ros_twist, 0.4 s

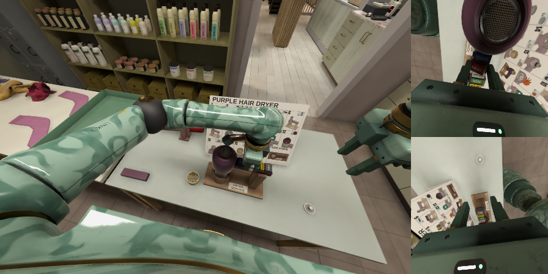R 353 -302 336, -1 1 -100, -100 2 1, 48. L 382 -81 189, 1 -2 -100, 100 -5 1, 36. Base. Head 12 52. Camera 117 17 642, 60 13 -79, 21 -98 0

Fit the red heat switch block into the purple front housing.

right_twist: {linear: {x: 0.001, y: 0.000, z: 0.000}, angular: {x: 0.00, y: 0.00, z: 0.00}}
right_gripper: {position: 0.048}
left_twist: {linear: {x: 0.000, y: 0.000, z: 0.041}, angular: {x: 0.00, y: 0.00, z: 0.00}}
left_gripper: {position: 0.000}
cmd_vel: {linear: {x: 0.000, y: 0.000}, angular: {z: 0.000}}
head: {pan: 0.00, tilt: 0.00}
